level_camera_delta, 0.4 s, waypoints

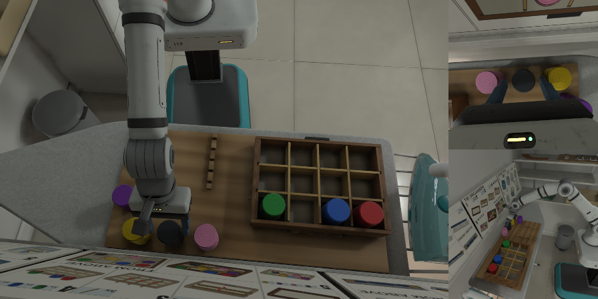R -143 680 107, -2 93 -37, -100 0 6, 69. Base. Camera 1649, -3 92 39, 100 3 0

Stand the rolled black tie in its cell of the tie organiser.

R499512496500500500476 B500500500
